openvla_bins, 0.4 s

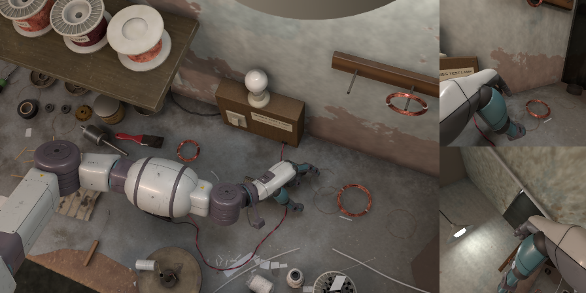R 34 463 493, -8 -85 53, 93 -25 -27, 119, tips 21 -14 152, 30 130 154, 6 130 155. L 236 116 1361, 73 31 61, -43 90 5, 55, tips 23 -6 153, 21 -107 154, 8 -54 93. Camera 1417, -14 -36 -92

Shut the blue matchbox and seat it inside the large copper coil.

128 128 128 128 128 128 255 128 128 128 128 128 128 128 128 128 64 122 139 107 130 117 122 126 127 128 128 128 128 128 128 128
